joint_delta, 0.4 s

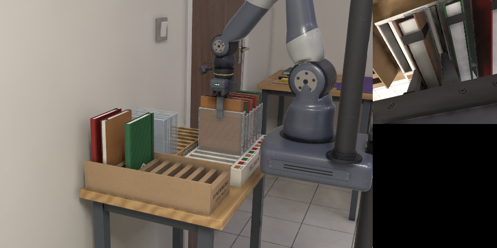R joints 9 20 120 0 39 -9, 348 -44 181, 0 0 -100, 0 -100 0, 23. Torso joints 541. Base. Camera -142 1338 564, 39 -88 -28, -91 -41 2

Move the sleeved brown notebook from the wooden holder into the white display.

R499533509500458501505 B500500500
